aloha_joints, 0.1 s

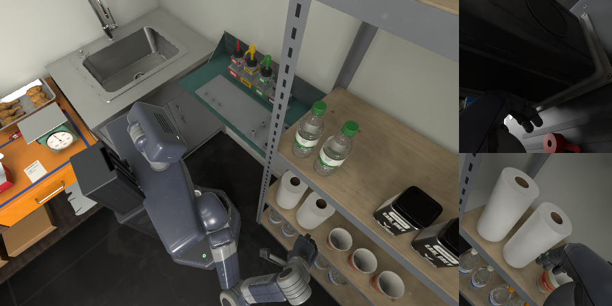R joints 106 62 -36 108 94 -115 -26, 252 -457 845, 0 0 -100, 94 34 0, 96, tips 15 -12 123, 21 106 124, 4 106 125, -13 107 122, -28 104 102. L joints -43 -23 -19 68 52 -42 -142, 5 -12 297, 16 -34 -93, 90 43 0, 44, tips 15 -18 124, 23 -76 126, 6 -77 125, -10 -40 66, -22 -39 59. Torso joints 336. Base. Camera 59 -432 1744, 23 43 -87, 82 -57 -7
[-0.743, -0.397, -0.328, 1.181, 0.910, -0.735, -2.479, 0.46, 0.015, -0.018, 0.124, 0.023, -0.076, 0.126, 0.006, -0.077, 0.125, -0.010, -0.040, 0.066, -0.022, -0.039, 0.059, 1.856, 1.080, -0.623, 1.883, 1.645, -2.010, -0.461, 1.00, 0.015, -0.012, 0.123, 0.021, 0.106, 0.124, 0.004, 0.106, 0.125, -0.013, 0.107, 0.122, -0.028, 0.104, 0.102, 0.336, 0.000, 0.000, 0.000]

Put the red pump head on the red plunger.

[-0.739, -0.363, -0.342, 1.109, 0.951, -0.712, -2.526, 0.46, 0.015, -0.017, 0.124, 0.023, -0.076, 0.126, 0.006, -0.077, 0.125, -0.010, -0.040, 0.066, -0.022, -0.039, 0.059, 1.856, 1.080, -0.623, 1.883, 1.645, -2.010, -0.461, 1.00, 0.015, -0.012, 0.123, 0.021, 0.106, 0.124, 0.004, 0.106, 0.125, -0.013, 0.107, 0.122, -0.028, 0.104, 0.102, 0.336, 0.000, 0.000, 0.000]
